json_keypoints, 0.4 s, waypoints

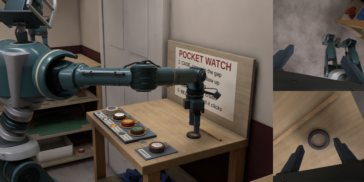R 473 -501 45, 0 0 -100, -64 -77 0, 69. L 264 322 289, 0 0 -100, 0 -100 0, 110. Base. Camera -551 -1231 564, 67 69 -29, 72 -70 -1
{"right": {"points": [472.4, -501.2, 164.9, 501.2, -467.4, 44.8, 444.0, -535.5, 44.9]}, "left": {"points": [263.6, 322.5, 409.3, 263.7, 257.5, 289.3, 263.7, 387.5, 289.3]}, "base": [0.0, 0.0, 0.000]}

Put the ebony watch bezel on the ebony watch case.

{"right": {"points": [472.5, -501.4, 134.9, 501.2, -467.4, 14.9, 444.0, -535.4, 14.8]}, "left": {"points": [263.6, 321.8, 409.5, 263.7, 256.9, 289.4, 263.6, 386.9, 289.5]}, "base": [0.0, 0.1, 0.000]}
